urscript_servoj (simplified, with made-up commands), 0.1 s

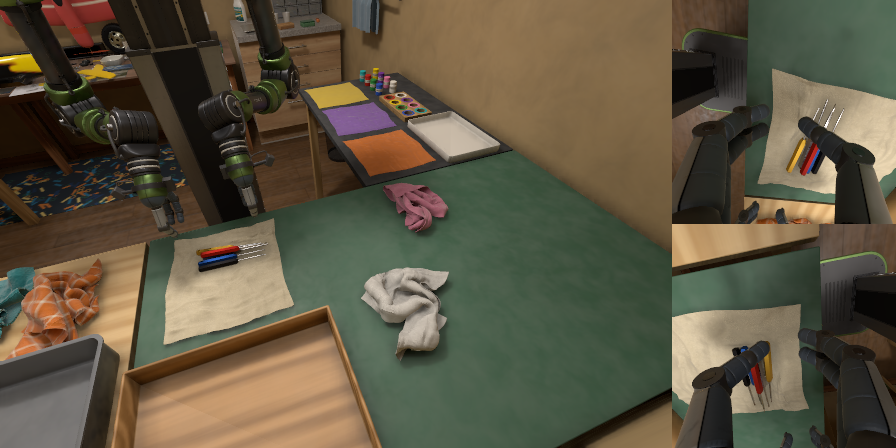R joints -34 -22 127 -24 -73 -142, 347 -101 86, 0 1 -100, -100 7 0, 31, tips 0 -25 146, 12 24 147, -12 24 146. L joints -33 -22 127 -24 -73 -143, 346 92 88, 0 1 -100, 100 7 0, 32, tips 0 25 146, 12 -24 147, -12 -24 146. Torso joints 658. Base. Camera 993 125 600, -69 21 -70, 32 95 -4
right: servoj([-0.5879, -0.3816, 2.2132, -0.4237, -1.2699, -2.4754])
right: rq_move(192)
right: set_thumb([0.000, -0.025, 0.146])
right: set_index([0.012, 0.024, 0.147])
right: set_middle([-0.012, 0.024, 0.146])
left: servoj([-0.5742, -0.3857, 2.2188, -0.4161, -1.2706, -2.4883])
left: rq_move(191)
left: set_thumb([0.000, 0.025, 0.146])
left: set_index([0.012, -0.024, 0.147])
left: set_middle([-0.012, -0.024, 0.146])
set_torso([0.658])
set_base([0.000, 0.000, 0.0000])

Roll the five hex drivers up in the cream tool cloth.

right: servoj([-0.5845, -0.3839, 2.2148, -0.4217, -1.2681, -2.4790])
right: rq_move(191)
left: servoj([-0.5786, -0.3844, 2.2187, -0.4186, -1.2737, -2.4840])
set_base([0.000, 0.002, -0.0001])
